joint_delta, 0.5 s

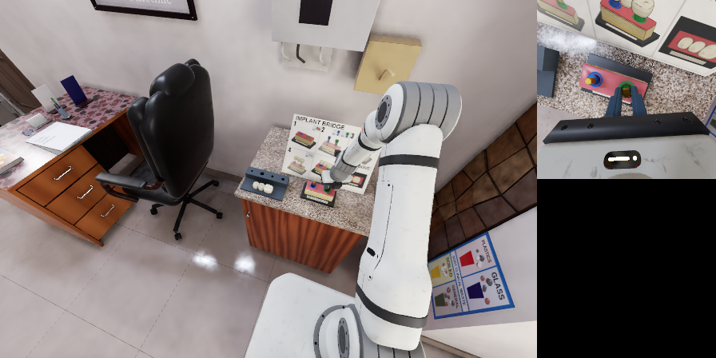R joints -11 44 110 18 12 152, 607 123 92, 24 11 -96, 39 -92 -1, 15. Torso joints 548. Base. Camera -5 178 814, 59 23 -77, 36 -93 0

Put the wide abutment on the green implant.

R498502500481494519512 B500500500
